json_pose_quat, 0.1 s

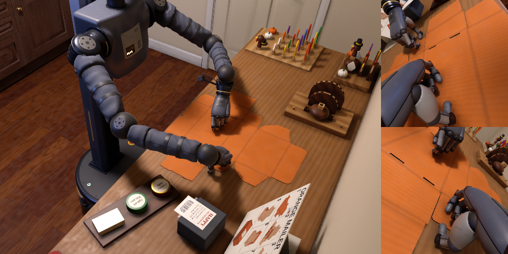R 635 -189 -2, 0 9 -100, 1 100 9, 13, tips 17 27 107, 17 66 107, 6 44 74, -10 40 66, -22 39 60. L 525 16 -1, 2 0 -100, -34 94 -1, 26, tips 16 -18 106, 16 -74 107, 6 -44 75, -10 -40 66, -21 -39 60. Base. Camera 999 -1114 1118, -34 65 -68, 86 51 6
{"right": {"position": [0.635, -0.189, -0.002], "rotation": [0.000, 0.005, 0.999, 0.043], "gripper": 0.013, "thumb": [0.017, 0.027, 0.107], "index": [0.017, 0.066, 0.107], "middle": [0.006, 0.044, 0.074], "ring": [-0.010, 0.040, 0.066], "little": [-0.022, 0.039, 0.060]}, "left": {"position": [0.525, 0.016, -0.001], "rotation": [0.007, -0.170, 0.985, -0.003], "gripper": 0.026, "thumb": [0.016, -0.018, 0.106], "index": [0.016, -0.074, 0.107], "middle": [0.006, -0.044, 0.075], "ring": [-0.010, -0.040, 0.066], "little": [-0.021, -0.039, 0.060]}, "base": [0.000, 0.000, 0.000]}

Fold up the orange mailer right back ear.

{"right": {"position": [0.637, -0.181, -0.001], "rotation": [-0.002, 0.005, 0.999, 0.044], "index": [0.017, 0.067, 0.108], "little": [-0.021, 0.039, 0.060]}, "left": {"position": [0.524, 0.017, -0.017], "rotation": [0.001, -0.170, 0.985, 0.002], "gripper": 0.029, "thumb": [0.017, -0.017, 0.107], "index": [0.015, -0.078, 0.110], "little": [-0.021, -0.040, 0.059]}}
